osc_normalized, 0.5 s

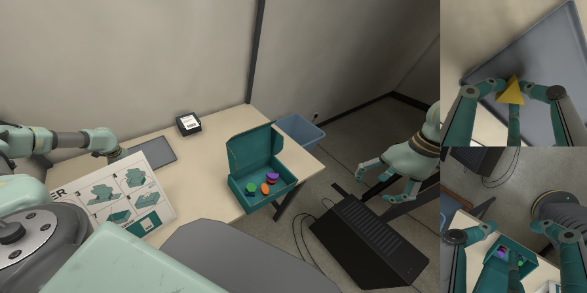R 508 -262 262, 0 0 -100, -86 51 0, 60, tips 0 -38 147, 33 19 147, -33 19 147. L 338 632 30, 12 17 -98, 59 78 21, 24, tips 0 16 146, 18 -11 146, -20 -11 146. Base. Camera 98 35 679, 62 29 -73, 42 -91 0

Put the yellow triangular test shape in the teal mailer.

[0.000, 0.001, 0.000, 0.000, 0.000, 0.000, 0.15, 0.000, 0.000, 0.000, 0.000, 0.000, 0.000, 0.000, 0.000, 0.000, 0.462, -0.320, 0.396, 0.000, 0.000, 0.000, 0.87, 0.000, 0.000, 0.000, 0.000, 0.000, 0.000, 0.000, 0.000, 0.000, 0.000, 0.000, 0.000]
